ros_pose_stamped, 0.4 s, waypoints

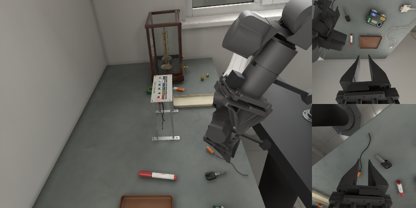R 314 100 819, 4 -6 -100, 74 67 -1, 26. L 367 230 1090, 50 0 -87, 0 100 -1, 25. Camera 554 592 1445, -1 -81 -58, -99 9 -11
right_pose: {position: {x: 0.3144, y: 0.0997, z: 0.8194}, orientation: {x: 0.406, y: 0.913, z: -0.018, w: 0.030}}
right_gripper: {position: 0.0260}
left_pose: {position: {x: 0.3674, y: 0.2299, z: 1.0898}, orientation: {x: -0.003, y: 0.966, z: -0.003, w: 0.257}}
left_gripper: {position: 0.0249}

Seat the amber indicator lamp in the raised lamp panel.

right_pose: {position: {x: 0.3668, y: 0.0152, z: 0.8255}, orientation: {x: 0.506, y: 0.859, z: 0.036, w: -0.070}}
right_gripper: {position: 0.0258}
left_pose: {position: {x: 0.3674, y: 0.2300, z: 1.0900}, orientation: {x: -0.003, y: 0.966, z: -0.003, w: 0.258}}
